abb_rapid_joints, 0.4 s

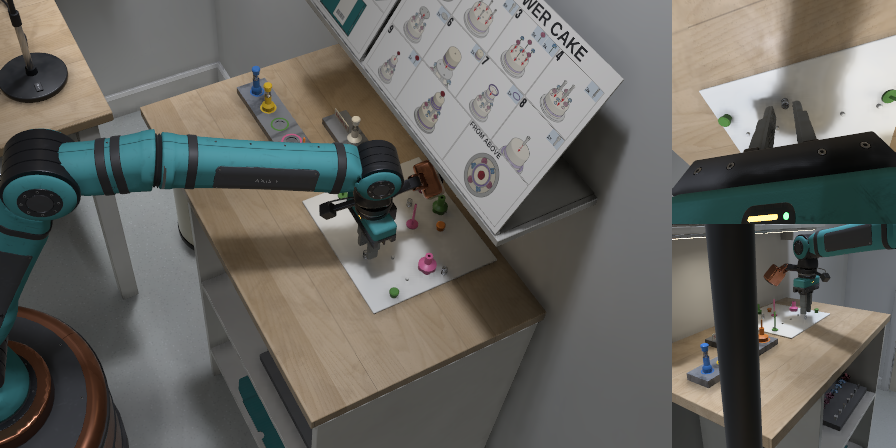R joints 21 21 80 0 79 -18, 817 -281 44, 1 0 -100, 5 100 0, 25. Camera 226 -1099 1415, 33 52 -79, 87 -48 4
MoveAbsJ [20.5,20.9,79.8,0.4,78.7,-17.7], vmax, fine, tool0;
g_MoveTo 24.9;

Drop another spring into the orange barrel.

MoveAbsJ [20.4,21.2,80.7,0.1,78.1,-17.6], vmax, fine, tool0;
